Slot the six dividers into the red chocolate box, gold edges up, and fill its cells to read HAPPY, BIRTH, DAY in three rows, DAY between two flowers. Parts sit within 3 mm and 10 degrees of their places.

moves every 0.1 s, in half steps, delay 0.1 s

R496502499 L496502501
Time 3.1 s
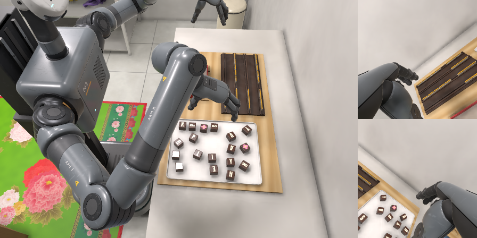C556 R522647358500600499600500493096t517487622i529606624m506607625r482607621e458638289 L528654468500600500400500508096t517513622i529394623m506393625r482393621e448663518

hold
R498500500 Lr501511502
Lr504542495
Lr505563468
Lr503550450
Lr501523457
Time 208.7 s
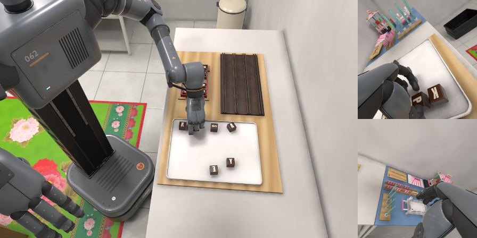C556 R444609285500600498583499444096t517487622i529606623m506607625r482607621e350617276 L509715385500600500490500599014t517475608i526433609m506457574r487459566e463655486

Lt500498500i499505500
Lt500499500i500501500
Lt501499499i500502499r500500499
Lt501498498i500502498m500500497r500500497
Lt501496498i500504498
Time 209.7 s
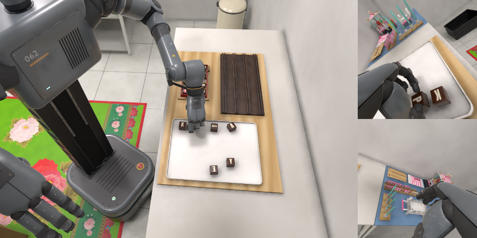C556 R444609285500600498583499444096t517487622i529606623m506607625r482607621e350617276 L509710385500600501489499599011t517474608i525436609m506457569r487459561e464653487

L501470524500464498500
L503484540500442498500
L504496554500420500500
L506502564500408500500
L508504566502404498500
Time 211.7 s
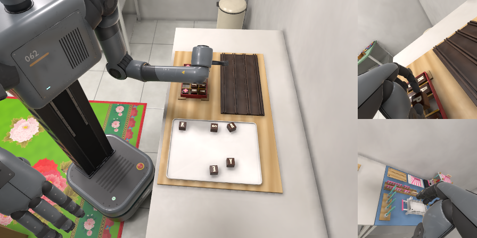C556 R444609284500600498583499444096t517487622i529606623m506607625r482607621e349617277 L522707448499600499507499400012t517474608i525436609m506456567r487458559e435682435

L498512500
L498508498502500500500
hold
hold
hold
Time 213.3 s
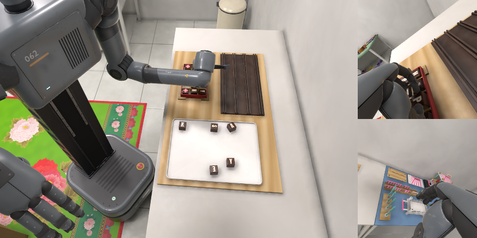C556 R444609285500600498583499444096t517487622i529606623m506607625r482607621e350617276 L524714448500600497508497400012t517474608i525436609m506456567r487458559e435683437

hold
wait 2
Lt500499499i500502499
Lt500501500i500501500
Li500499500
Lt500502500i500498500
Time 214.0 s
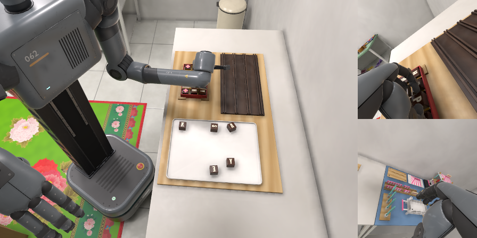C556 R444609285500600498583499444096t517487622i529606623m506607625r482607621e350617276 L524714448500600497508497400012t517474608i525436609m506456567r487458559e435683437

L496494499t500503500i500495500m500500501r500500501
L498488498t500505500i501493500m500501504r500501504
L500478492500504500500m500501505r500501505
L504472481500510500500m500500505r500501505
L512480454500522500500
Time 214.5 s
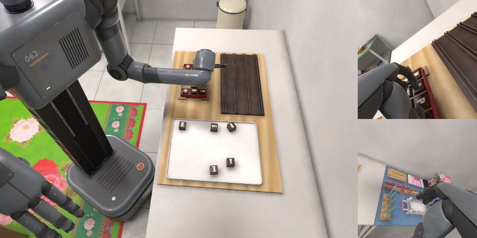C556 R444609285500600498583499444096t517487622i529606623m506607625r482607621e350617276 L524710447500600497506497400020t517480608i526429609m506457572r487459564e436682437

L521490430502534500500m500500502r500500502
L528498414502540500500r500500501
L533500407502546500500m500500501e548494494
L534502404502548500500e550492495
L532502405500548500500e549492491
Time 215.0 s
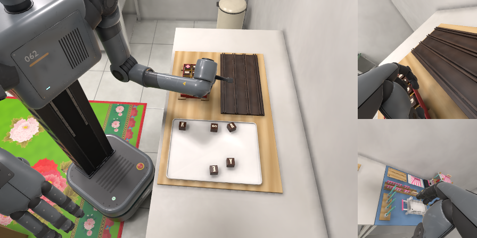C556 R443609284500600498583499444096t517487622i529606623m506607625r482607621e350617276 L532708426499600499472499404021t517480608i526428609m506456575r487460566e441682434

L532500403500546500500e550490487
L532500403500546498500
L534502404500548498500
L534502404500548498500e566484502
L530502412500544498500e578480518
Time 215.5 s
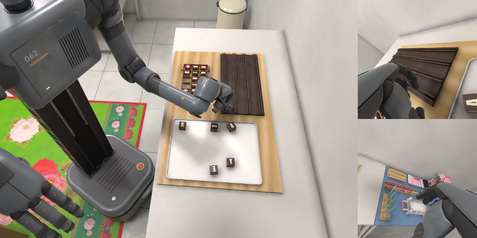C556 R443609284500600498583499444096t517487622i529606623m506607625r482607621e350617277 L542708400499600500433500426021t517480608i526428609m506456575r487460566e452680432

L525504427498536500500e568478512
L516510451498524500500
L507512474498512498500
L500510490498506498500
L497506497
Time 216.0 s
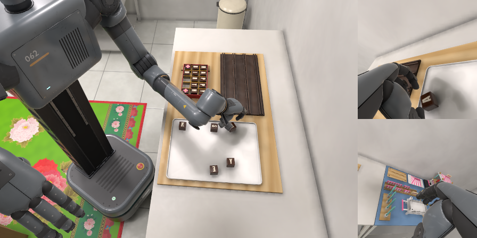C556 R444609285500600498583499444096t517487622i529606623m506607625r482607621e350617277 L547710385500600500417500444021t517480608i526428609m506456575r487460566e459677433

L496504501
hold
hold
hold
L498500498
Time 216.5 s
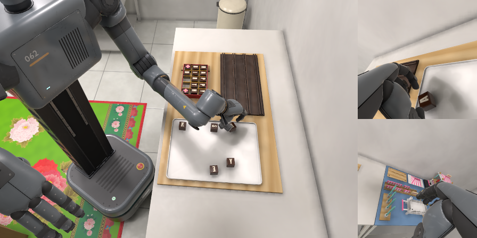C556 R444609285500600498583499444096t517487622i529606623m506607625r482607621e350617276 L547711385500600500417500444021t517480608i526428609m506456575r487460566e459677433

L500502498
L503504495
L503506495
L501514496
L498520498
L496516499
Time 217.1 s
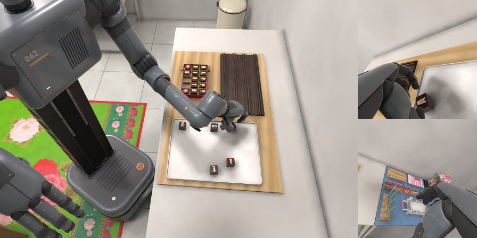C556 R444609285500600498583499444096t517487622i529606623m506607625r482607621e350617276 L549713384500600500417500444021t517480608i526428609m506456575r487460566e459677432

L496510501
hold
hold
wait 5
Lt500494500i499505500
hold
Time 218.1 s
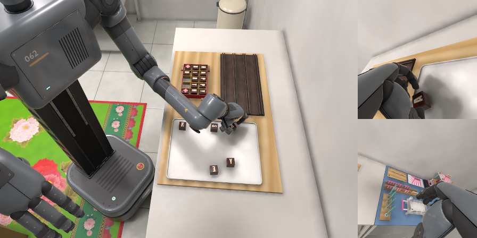C556 R444609285500600498583499444096t517487622i529606623m506607625r482607621e350617276 L548715384500600500417500444017t517477608i526431609m506456575r487460566e459677432

Li499505500
Li499505500
Li499505500
Lt500498500i499505500
Lt500501499i500501499
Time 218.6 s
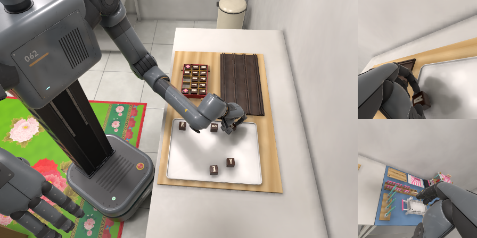C556 R443609285500600498583499444096t517487622i529606623m506607625r482607621e350617276 L548715384500600500417500444012t517475608i525437610m506456575r487460566e459677432

Lt501498498i500503498m500500498r500500498
L498496498i500502498m500500497r500500497
L498490498t501496499i500504499m500500497
L496476501m500500497r500500497
L495460503500502500500t500498499m500500497r500500497
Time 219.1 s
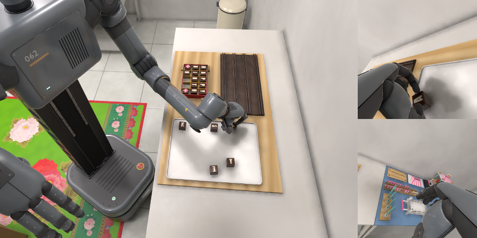C556 R444609285500600498583499444096t517487622i529606623m506607625r482607621e350617276 L549712384500600499417500444011t517474608i525436610m506456571r487460563e459677432

L487456513500514500500m500500497
L474468532500532500500
L460484558502552500500m500500498r500499498e475506600
L447494577502570500500e458498634
L439500587500580502500e445482649
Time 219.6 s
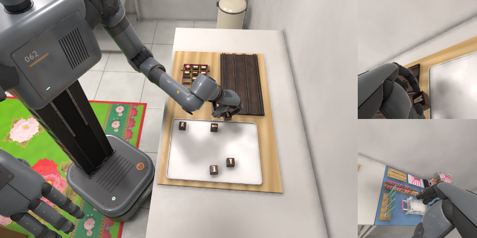C556 R444609284500600498583499444096t517487622i529606623m506607625r482607621e350617277 L541705396500600500402500478011t517474608i525436610m506456568r487459560e451679452

L438500590500584502500e443462652
L437500588500586500500e447438649
L437500588500586500500
L438500590500584502500
L438502590500584502500
